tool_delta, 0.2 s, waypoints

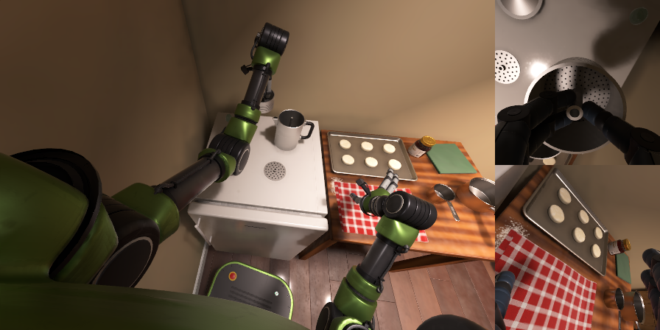R 439 610 316, 45 51 73, 60 -78 17, 126, tips 0 -75 146, 12 74 147, -12 74 147. L 60 489 661, 0 100 -2, -17 2 99, 5, tips 0 12 145, 12 -10 147, -12 -11 146. Base. Camera 1577, 0 83 55, 100 0 0

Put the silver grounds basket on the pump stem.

R499500500501500499500i500500500m500500500 L450483488501500509495t500495498i500505498m500504498 B500500500
